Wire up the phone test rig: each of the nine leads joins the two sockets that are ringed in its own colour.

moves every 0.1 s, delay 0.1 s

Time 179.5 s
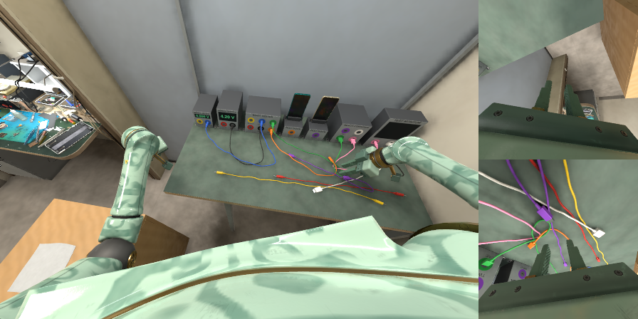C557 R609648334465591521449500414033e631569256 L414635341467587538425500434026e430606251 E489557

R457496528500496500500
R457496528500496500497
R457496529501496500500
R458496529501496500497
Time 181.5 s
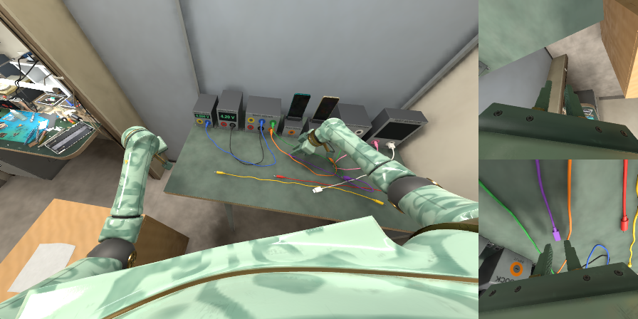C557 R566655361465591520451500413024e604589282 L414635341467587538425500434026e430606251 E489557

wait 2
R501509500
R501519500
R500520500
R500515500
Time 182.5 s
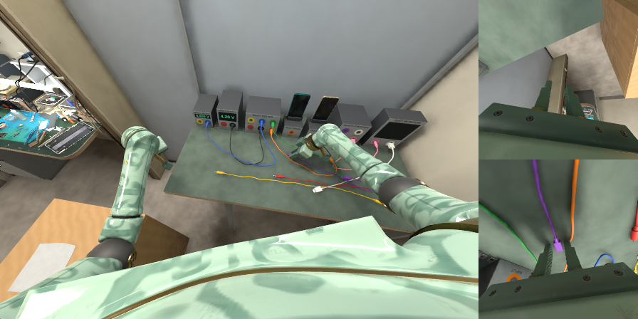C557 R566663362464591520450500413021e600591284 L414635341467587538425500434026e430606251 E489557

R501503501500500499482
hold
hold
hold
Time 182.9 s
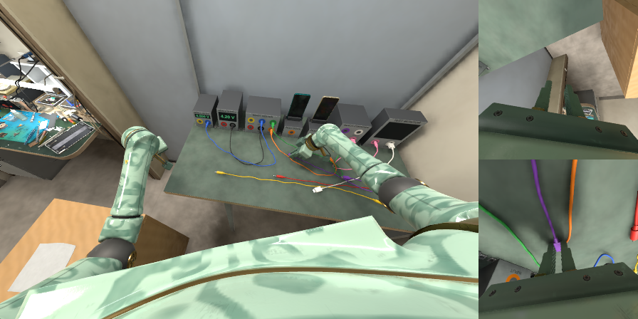C557 R566663362464591520450499413012e600591284 L414635341467587538425500434026e430606251 E489557

R501496500501501500500
R501484500501503500500
R501469501500505500500
R501455500500507500500
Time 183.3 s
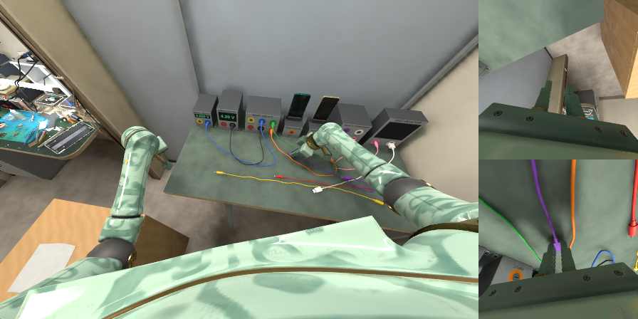C557 R566659361465591522448500415012e602590282 L414635341467587538425500434026e429606251 E489557

R504453501500511500500
R509459503499515500500e516488496
R514470505499518501500
R517480506500519500500
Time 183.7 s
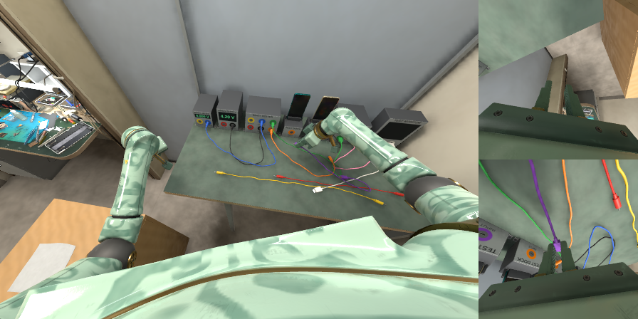C557 R569641363470591527433500426012e610585281 L414635341467587538425500434026e430606251 E489557

R519487507500520500500
R519491507500520500500
R520495507500520500500
R520497507500520500500
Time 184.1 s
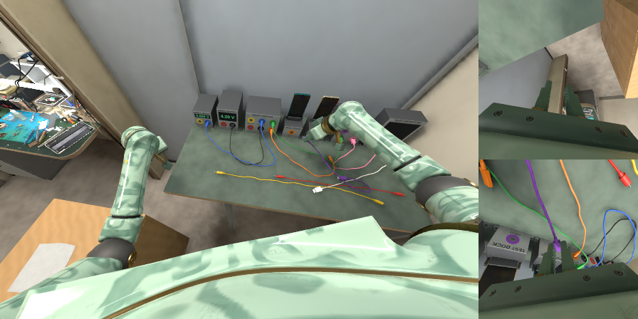C557 R577636366479591535415500448012e613582279 L414635341467587538425500434026e430606251 E489557

R520499507500520500500
R521500507500520500500
R521501507500520500500
R521503507500519500500
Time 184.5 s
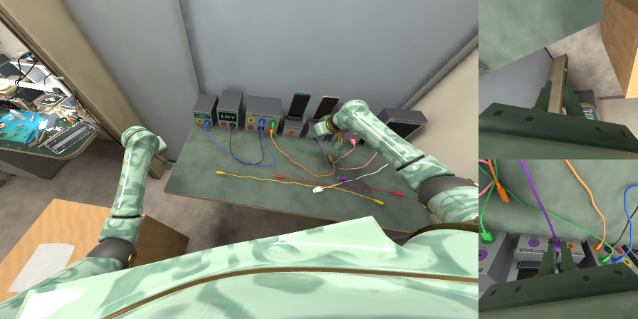C557 R585636369489591539403499474012e614581279 L414635341467587538425500434026e430606251 E489557

R520507508500519500500
R519512509501520499500
R516520509501518499500
R511530509500514500500
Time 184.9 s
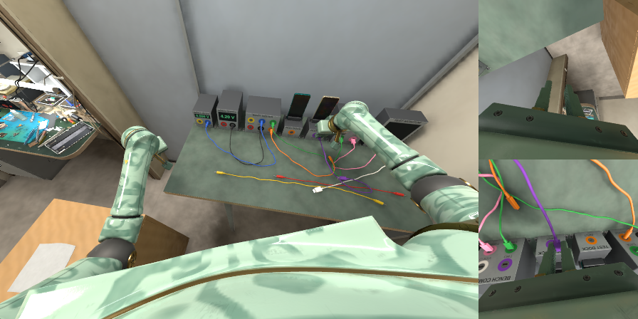C557 R593640372501591541400500503012e612583280 L414635341467587538425500434026e430606251 E489557

R508535509500509500500
R504533510501506499500
R503524510501503499500
R501511507
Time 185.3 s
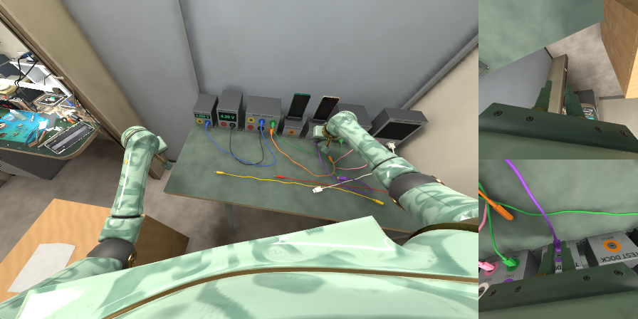C557 R596654376506591540401500516012e604587284 L414635341467587538425500434026e430606251 E489557

R501502504500500500500
R500499502
hold
hold
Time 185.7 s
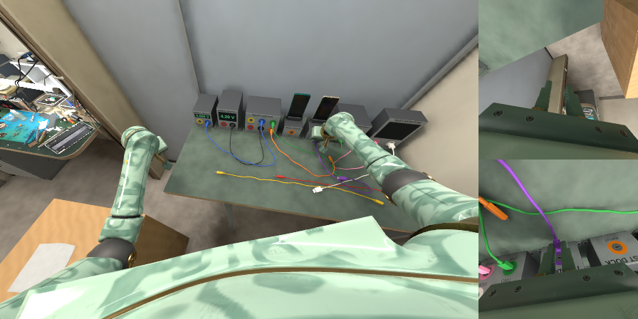C557 R597655378506591540401500516012e601588286 L414635341467587538425500434026e430606251 E489557

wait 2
R501499501
R503498503
R504497505
R504497505
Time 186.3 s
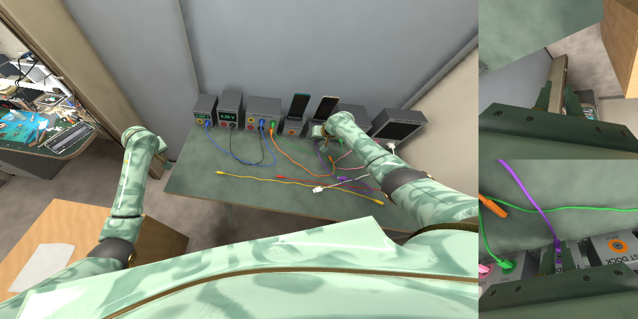C557 R597655379506591540401500516012e601587287 L414635341467587538425500434026e430606251 E489557

R503497506
R502498506
R501499505
R501499505
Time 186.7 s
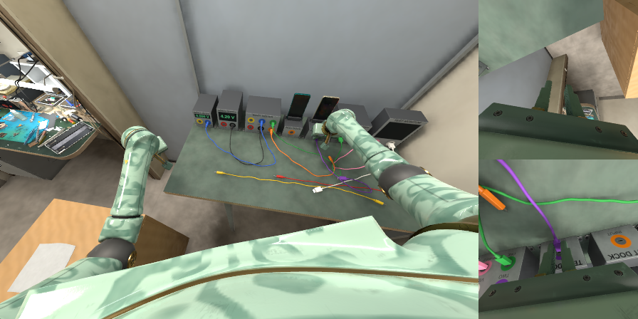C557 R598654382506591540401500516012e600586289 L414635341467587538425500434026e430606251 E489557

R502499505
R502499506
hold
hold
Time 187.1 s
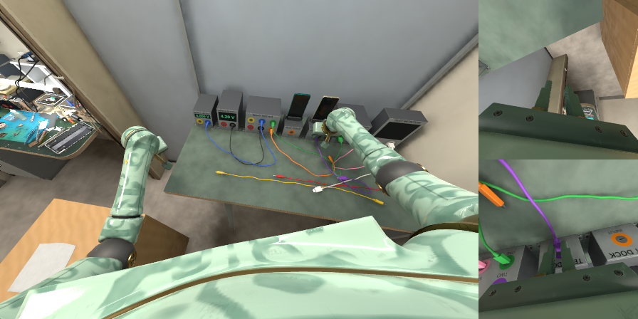C557 R599654383506592539401500515012e599585292 L414635341467587538425500434026e430606252 E489557

hold
R502500507
R502500510
R502500510
R502500508
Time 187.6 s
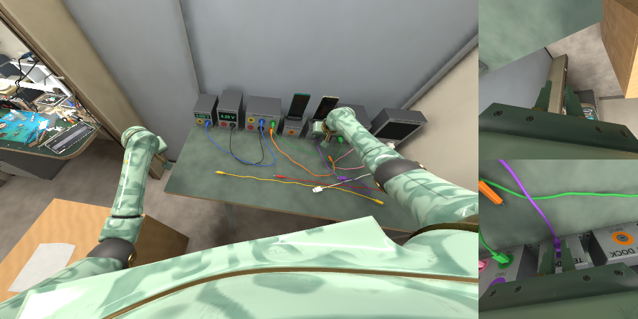C557 R599654384506592539401500515012e597585294 L415635341467587538425500434026e430606252 E489557

hold
hold
R502500503
R501499498
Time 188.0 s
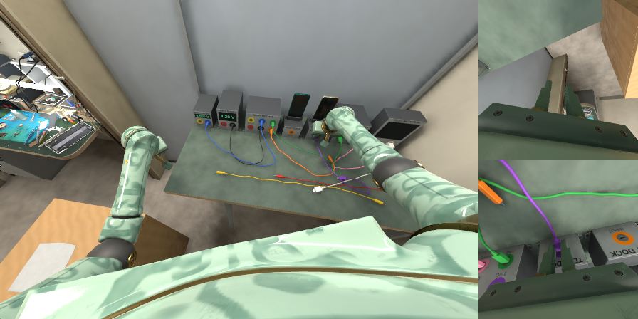C557 R599654384506592538401500516012e597585294 L415635341467587538425500434026e430606252 E489557

R500499497
hold
hold
R500499498500500500514
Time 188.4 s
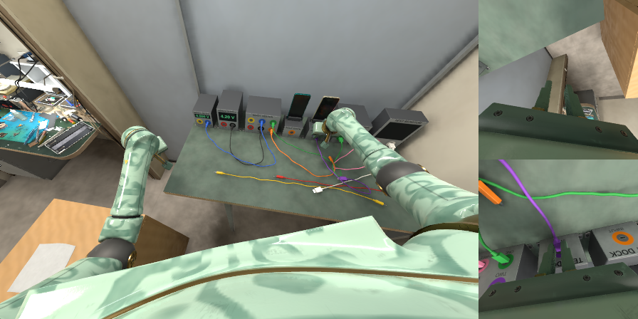C557 R599654383506591540401500516012e599586291 L414635341467587538425500434026e430606251 E489557

hold
hold
hold
R499498499
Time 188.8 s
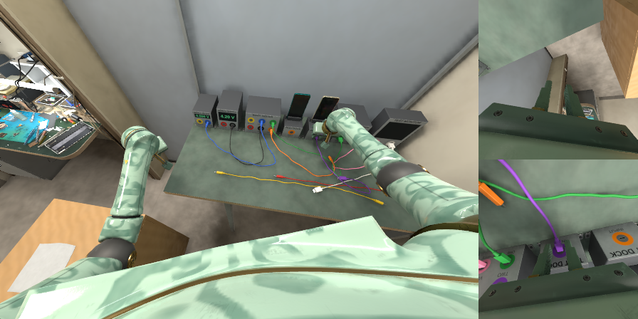C557 R599654383506591540401500516026e599586291 L414635341467587538425500434026e430606251 E489557

R499491496
R498483491
R497475484
R496470478
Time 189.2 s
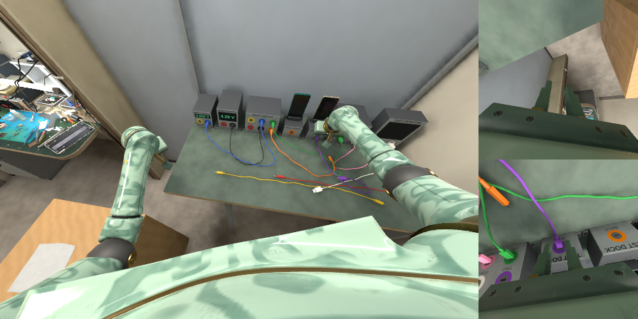C557 R598649380506591541401500516026e602586288 L414635341467587538425500434026e430606251 E489557

R497470470499504500500
R497475465499508500500
R499482466500513500500
R502490470500517501497
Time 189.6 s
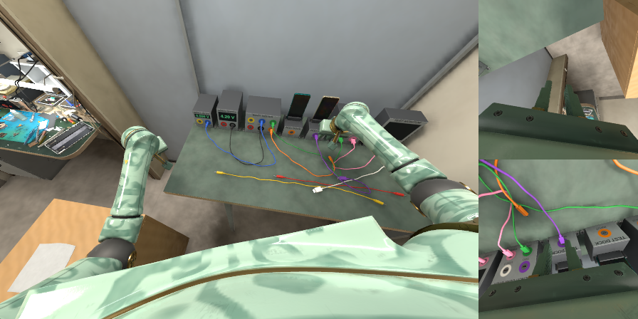C557 R597637368510591540403500523026e612584279 L414635341467587538425500434026e430606251 E489557

R504496474499519501500
R504499476499519500497
R504500478499519500500
R504500479500519500500
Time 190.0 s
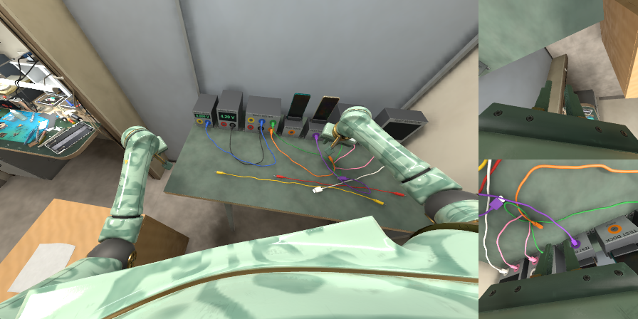C557 R599635358520591536412500548021e616584272 L414635341467587538425500434026e430606251 E489557

R504500478500519500500
R504500478500518500500
R504501479499518500500e496508491
R504501479499519500497
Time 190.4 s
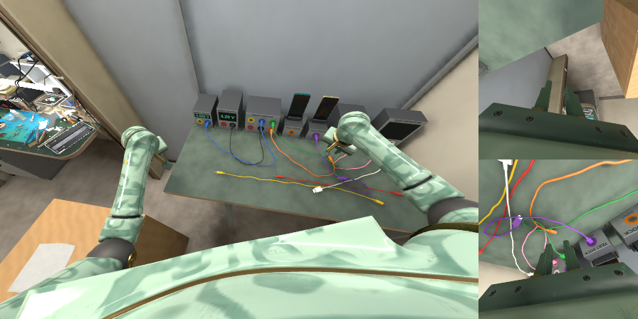C557 R601635349528591530428499570021e617585268 L414635341467587538425500434026e430606251 E489557

R503503479500519500500
R503504479500519500500
R503507479500519500500
R503511481500518500500
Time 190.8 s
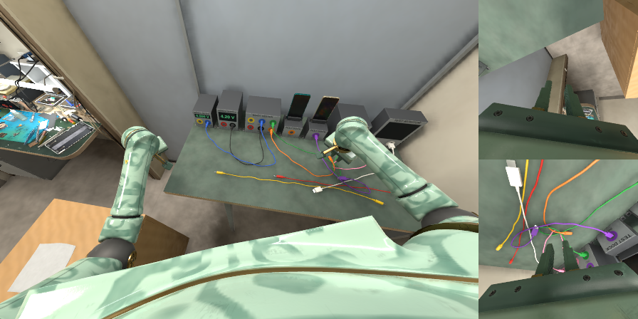C557 R602637340535591521450500587018e615589264 L414635341467587538425500434026e430606251 E489557

R502520484499517500500
R502528488499516500497
R501534493500512500500
R501534497500508500500
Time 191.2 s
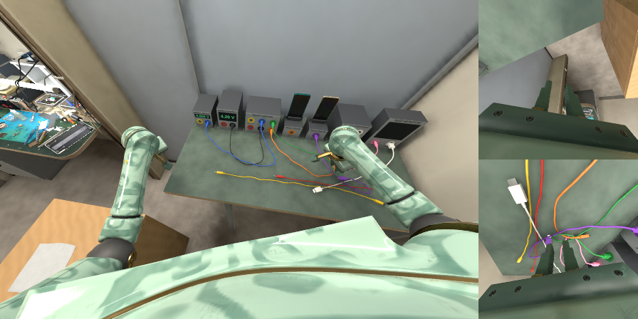C557 R603646334539592511473500596015e610594262 L414635341467587538425500434026e430606251 E489557

R500524499500504500500
R500511500
hold
hold
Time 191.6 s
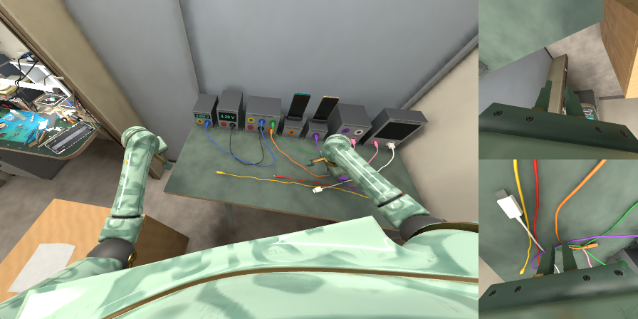C557 R603655333539591509478500597015e607596262 L414635341467587538425500434026e430606251 E489557

hold
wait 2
R500511500500505500500
R500521501500510500500
R500523501500509500500
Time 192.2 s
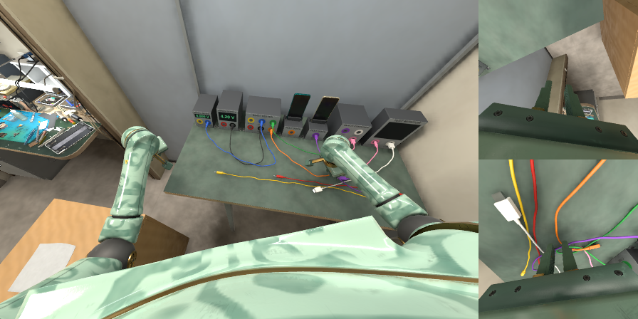C557 R603658334540592507482500598015e606597262 L414635341467587538425500434026e430606251 E489557

R500518501501505500500
R500510500501503500500
R499506499500501500497
hold
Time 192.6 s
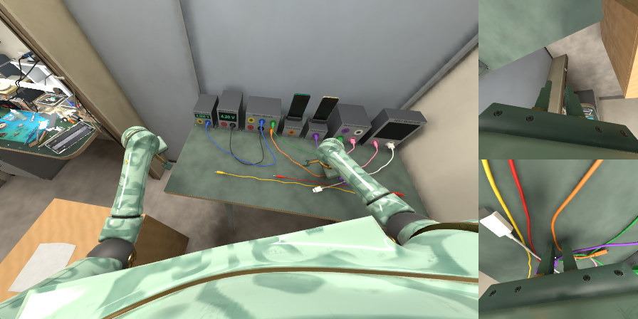C557 R604663335541591505490500599015e603599265 L415635341467587538425500434026e430606252 E489557

R499506500500500501486
hold
hold
R499501500
R496496500500499501500e503498500
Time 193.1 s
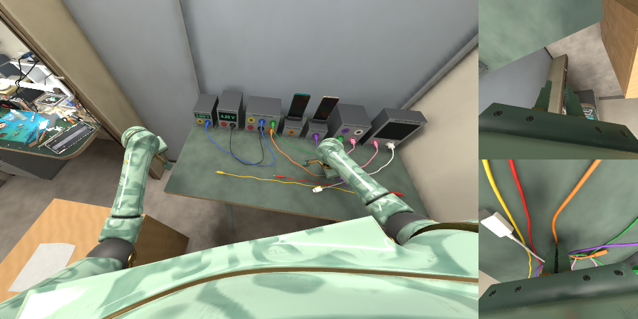C557 R603663334541591504490500599003e602599265 L415635341467587538425500434026e430606252 E489557

R486495500500497501500
R478495499500495500500
R473497499500495500500
R472498500500494500500
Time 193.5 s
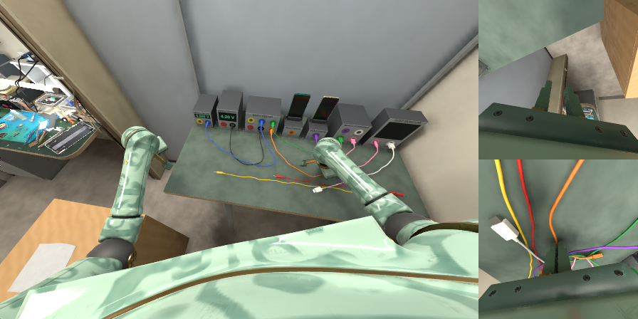C557 R598661334540591506486500599003e601600264 L414635341467587538425500434026e430606251 E489557

R472499501500494500500
R472499501500495500500
R472499500500495500500
R472499499500495500500e489504504
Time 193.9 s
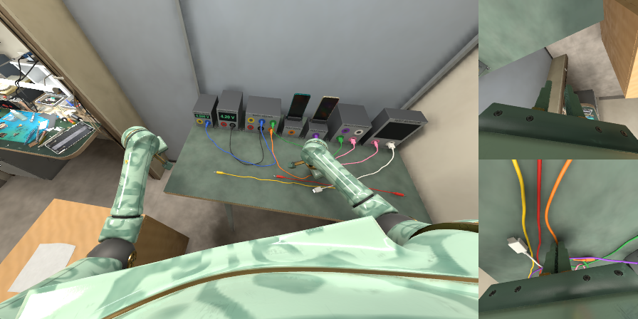C557 R586661334540591509478500598003e596603265 L414635341467587538425500434026e430606251 E489557

R477499500500495500500e492503504
R482500500500496500500
R490500500
hold
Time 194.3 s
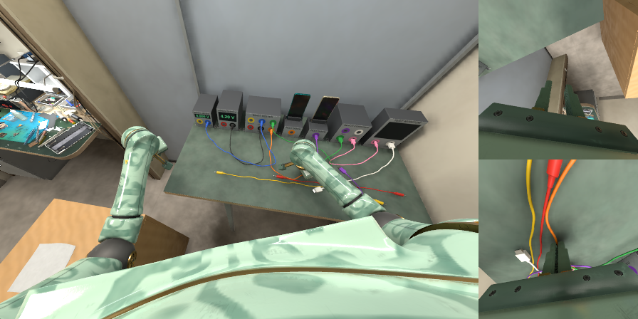C557 R577661334539591512471500596003e591604266 L414635341467587538425500434026e430606251 E489557

hold
hold
hold
hold
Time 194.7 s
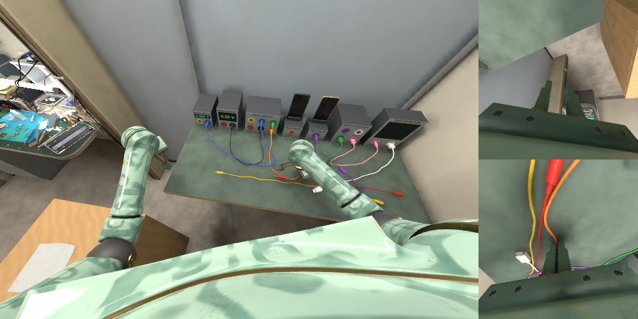C557 R576661334539591512471500596003e591605266 L414635341467587538425500434026e430606251 E489557

hold
R495500501500498500500
R489500502500497500500
R483500504500496500500
R479500505500496500500
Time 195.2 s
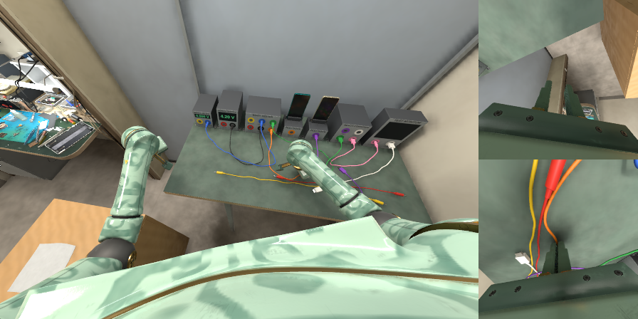C557 R574661335539591513469500595003e590605266 L414635341467587538425500434026e430606251 E489557

R478500505500495500500
R478500505500495500500
R479500505500495500500
R479501505500495501500e491500509
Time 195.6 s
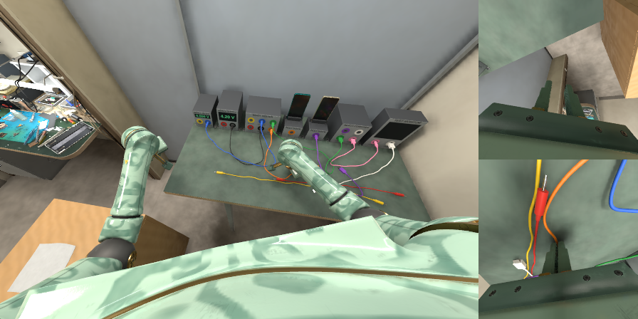C557 R565661337538591515463500593003e584606269 L414635341467587538425500434026e430606251 E489557

R485503503
R492505502500498500500
hold
hold
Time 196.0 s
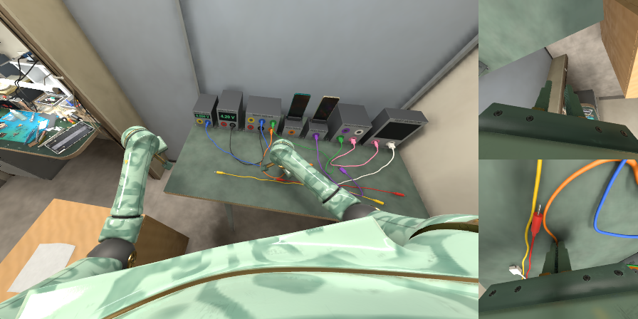C557 R558662338537591517458500591003e581606271 L414635341467587538425500434026e430606251 E489557

R500500500
hold
hold
R500500500500500500520
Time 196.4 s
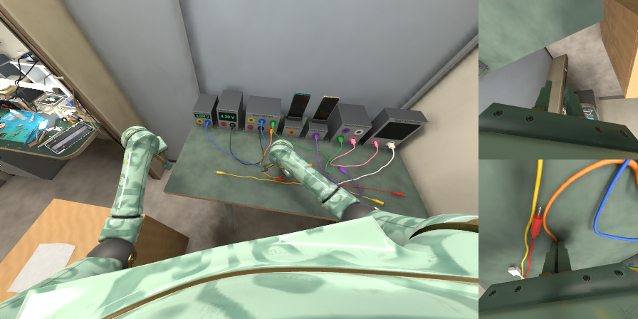C557 R558662338537591517458500591003e581606272 L414635341467587538425500434026e430606251 E489557

hold
hold
hold
R500495500500500500503
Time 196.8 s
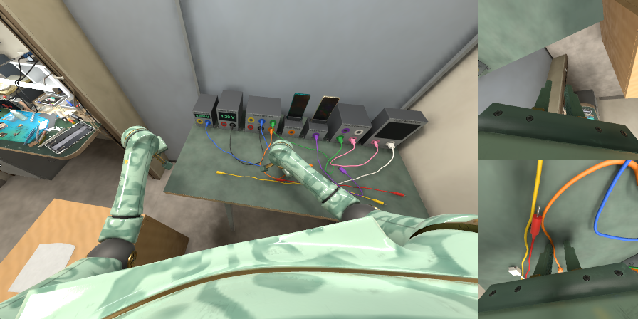C557 R558662339537591517458500591022e581606272 L414635341467587538425500434026e430606251 E489557

R500487500
R504478501500501500503
R511474503500503500500
R521478506500506500500
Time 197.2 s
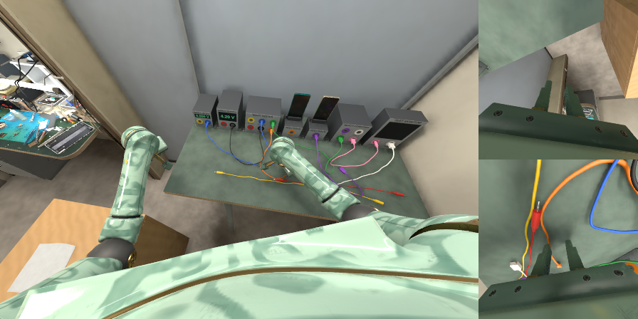C557 R559657339537591517458500591028e581606271 L414635341467587538425500434026e430606251 E489557

R531490509500509500500e511494505
R537499512500510500496e516491508
R540503513500511500500e516491508
R538504512501510500494e513492508
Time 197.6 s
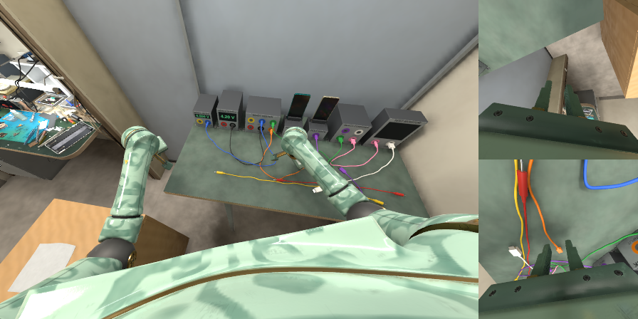C557 R570653342538592512469500595028e585604273 L414635341467587538425500434026e430606251 E489557

R534503510501509500500e511492507
R525503507500507500500e508494506
R512504503
hold
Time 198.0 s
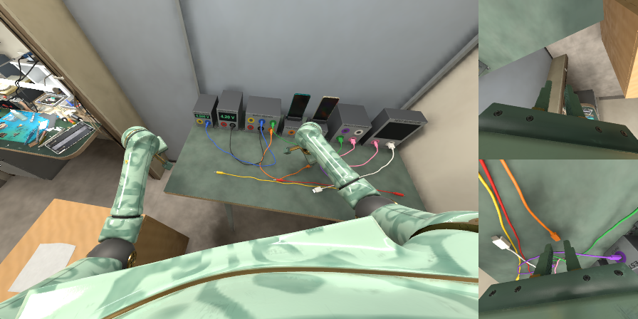C557 R584654347540592507481500598022e589601276 L414635341467587538425500434026e429606251 E489557

R499501500
hold
hold
hold
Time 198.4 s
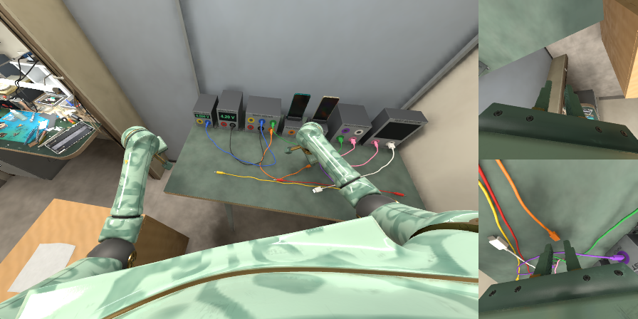C557 R585655347540592507482500598022e589601276 L414635341467587538425500434026e430606251 E489557

hold
R500505498500494500500
R500510497500487500500
R500513496500484499500
R500514496500485500500
